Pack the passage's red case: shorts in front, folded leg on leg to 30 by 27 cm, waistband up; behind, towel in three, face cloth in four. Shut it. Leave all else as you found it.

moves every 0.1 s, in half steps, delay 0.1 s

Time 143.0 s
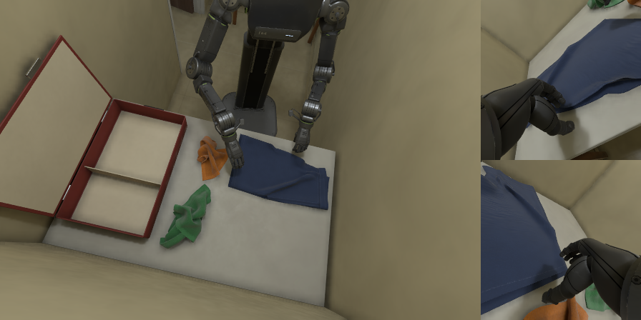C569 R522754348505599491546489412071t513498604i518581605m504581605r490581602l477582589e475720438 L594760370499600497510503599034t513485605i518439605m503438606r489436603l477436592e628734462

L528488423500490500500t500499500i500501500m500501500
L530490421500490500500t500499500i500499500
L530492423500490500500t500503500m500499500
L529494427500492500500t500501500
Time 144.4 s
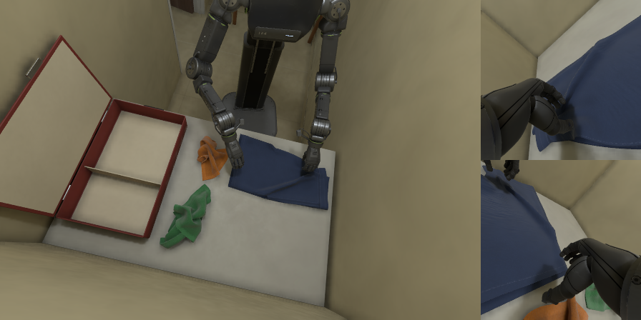C569 R522754348505599491546489412071t513498604i518581605m504581605r490581602l477582589e475720439 L602758347499600498501502600031t513482604i518439605m503439605r490438603l477436592e624727442

L498498500 B516488514
B527480525
B537473534
B545468539
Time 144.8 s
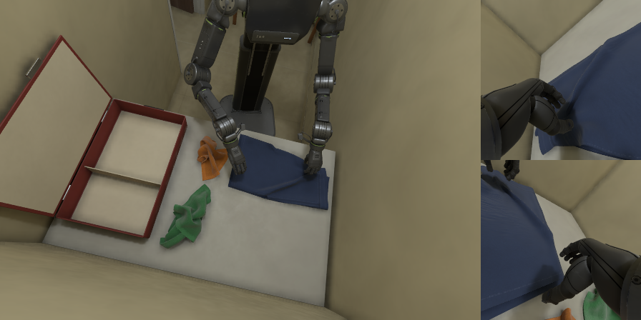C569 R525754338505599491551489415071t513498604i518581605m504581605r490581602l477582589e473720429 L605758341499600498495502600031t513482604i518439605m503439605r490438603l477436592e622726438

B549465543
B550465544
B548467542
B542471537
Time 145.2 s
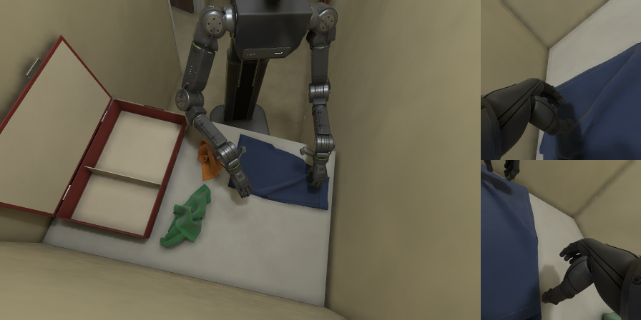C569 R531755313507599492562489422071t513498604i518581605m504581605r490581602l477582589e469720398 L609758326500600498482502598031t513482604i518439605m503439605r490438603l477436592e615727426

L503498506 B534476531
B524483522
B512491511
hold
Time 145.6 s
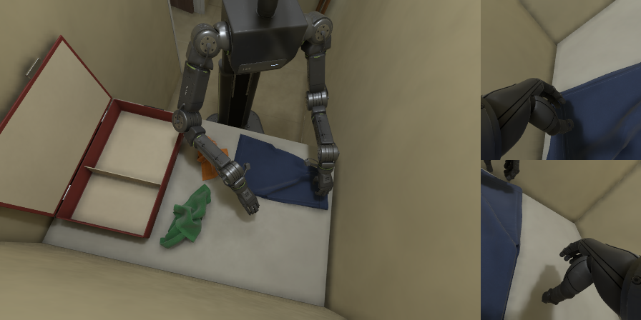C569 R537755298507599493568490427071t513498604i518581605m504581605r490581602l477582589e468720375 L614758318500600498474502597031t513482604i518439605m503439605r490438603l477436592e611727417

hold
hold
hold
hold
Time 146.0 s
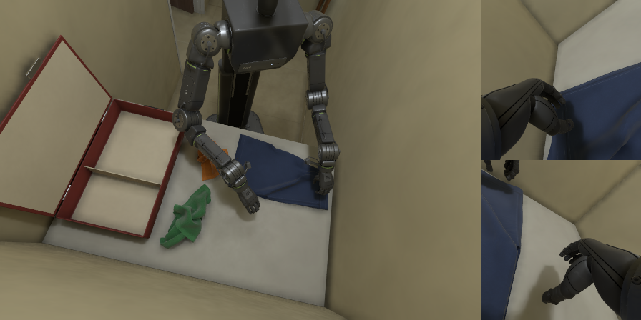C569 R537754299507599492568489427071t513498604i518581605m504581605r490581602l477582589e468720374 L615758319500600498474502597031t513482604i518439605m503439605r490438603l477436592e611727416

hold
hold
hold
hold
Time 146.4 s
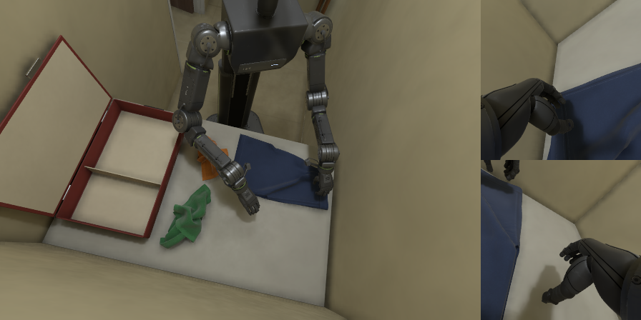C569 R537754298507599492568489427071t513498604i518581605m504581605r490581602l477582589e468720374 L614758318500600498474502597031t513482604i518439605m503439605r490438603l477436592e611727416

hold
hold
L498508502
L498516502
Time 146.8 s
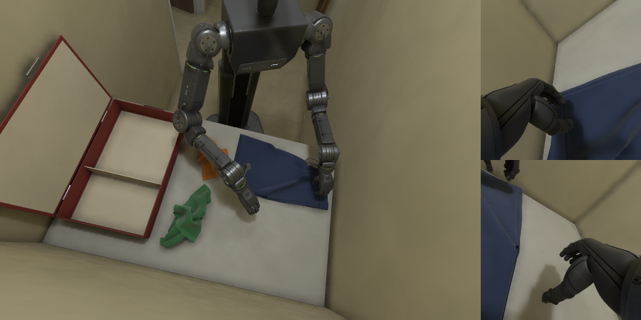C569 R537754298507599492568489427071t513498604i518581605m504581605r490581602l477582589e468720374 L615758318500600498474502597031t513482604i518439605m503439605r490438603l477436592e611727416

L498528500502500500500
L498534498e505496495
L496538499e513492495
L498538498502502500500
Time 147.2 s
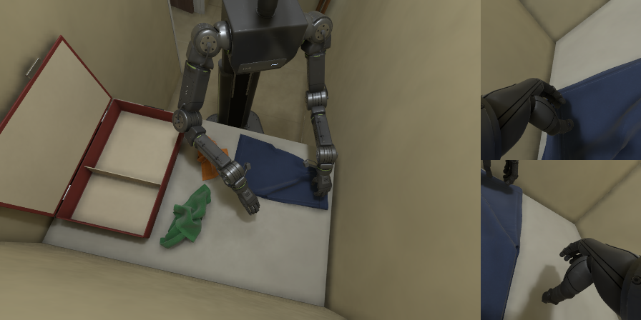C569 R537754298507599492568489427071t513498604i518581605m504581605r490581602l477582589e468720374 L614763318500600499474501597031t513482604i518439605m503439605r490438603l477436592e610727416

L498536500
L498530500
L498520500
hold
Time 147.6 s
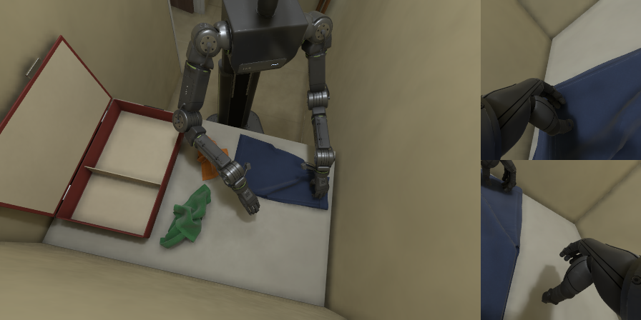C569 R537754298507599492568489427071t513498604i518581605m504581605r490581602l477582589e468720374 L614769318500600500475500597031t513482604i518439605m503439605r490438603l477436592e612726416

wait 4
L498500502
hold
L498502502
L500502502
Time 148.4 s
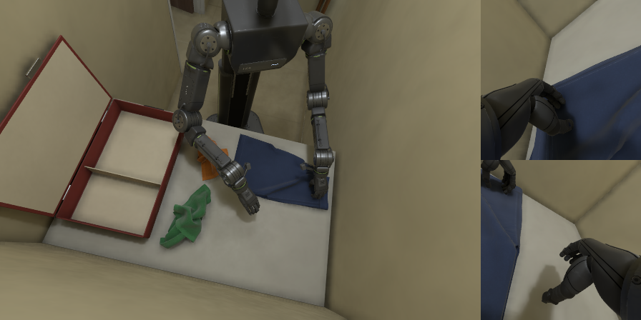C569 R537754298507599492568489427071t513498604i518581605m504581605r490581602l477582589e468720374 L614770317500600500475500597031t513482604i518439605m503439605r490438603l477436592e611726416

hold
L500502502
hold
L500502502
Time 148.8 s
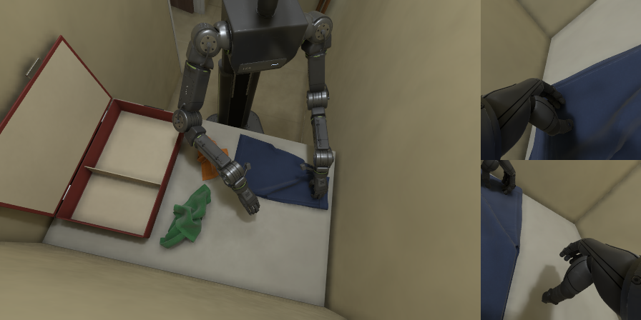C569 R537754298507599492568489427071t513498604i518581605m504581605r490581602l477582589e468720374 L614770317500600500475500597031t513482604i518439605m503439605r490438603l477436592e611726416

hold
L500502502
L498502502
hold
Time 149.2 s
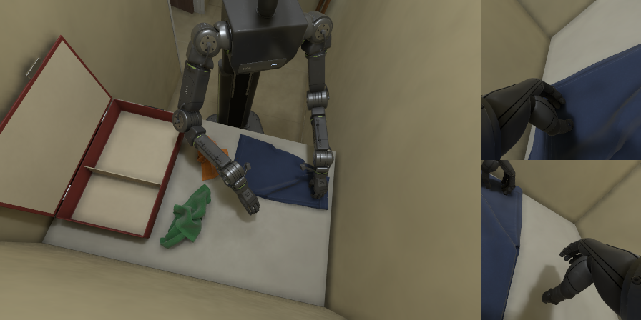C569 R537754298507599492568489427071t513498604i518581605m504581605r490581602l477582589e468720374 L614771317500600500475500597031t513482604i518439605m503439605r490438603l477436592e611726416

L498502502
hold
hold
L500500502
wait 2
L502500500
L503500495t500500501i500501500
L505500493
L504500489m500499501
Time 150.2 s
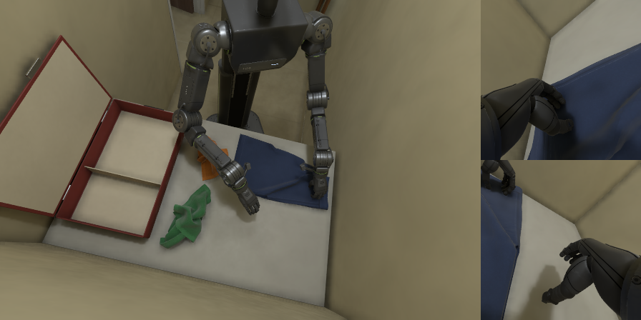C569 R537754299507599492568489427071t513498604i518581605m504581605r490581602l477582589e468720374 L614771317500600500475500597031t513483604i518439605m503439605r490438603l477436592e611726415

L506500489
L506500489i500499500
L506500489t500498499
L506500489t500497499
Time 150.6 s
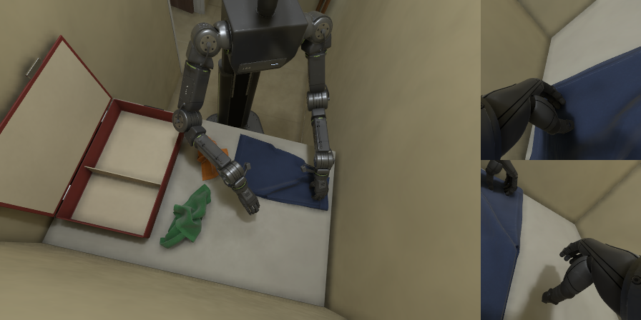C569 R537754299507599492568489427071t513498604i518581605m504581605r490581602l477582589e468720374 L614771315500600500475500597031t513484605i518440605m504440605r490438603l477436592e611725413

L506500487i499498500
L506500487m499497500
L506500489m499497501
L506500489
